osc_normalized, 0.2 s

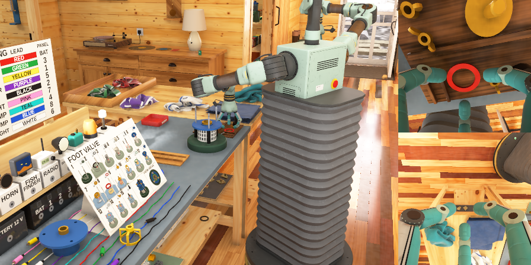R 372 -501 1170, 0 0 -100, 0 100 0, 30, tips 0 -23 146, 20 12 147, -20 12 147. L 459 80 814, 0 0 -100, 74 -67 0, 56, tips 0 37 137, 31 -18 137, -31 -18 137. Base. Camera -1099 1510 1601, 73 -58 -36, -62 -78 -1

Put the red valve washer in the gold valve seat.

[0.000, 0.000, 0.000, 0.000, 0.000, 0.000, 0.58, 0.000, 0.000, 0.000, 0.000, 0.000, 0.000, 0.000, 0.000, 0.000, -0.007, 0.003, -0.060, 0.000, 0.000, 0.000, 0.21, 0.000, 0.000, 0.000, 0.000, 0.000, 0.000, 0.000, 0.000, 0.000, 0.000, 0.000, 0.000]
